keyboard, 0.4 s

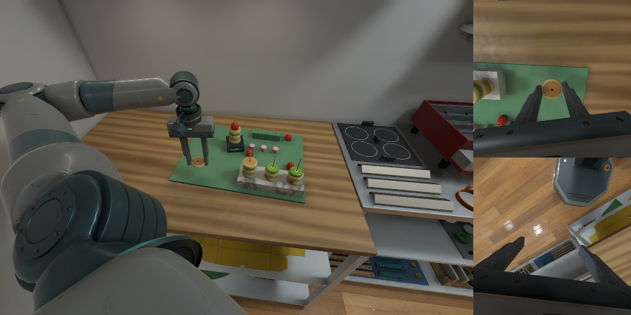R 465 342 20, 0 100 0, -68 0 73, 128. L -133 495 494, 0 100 0, -100 0 1, 47. Base. Head 47 44. Camera 580, 0 70 72, 100 0 0

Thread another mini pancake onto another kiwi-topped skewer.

L> d77 r49 s12 x2
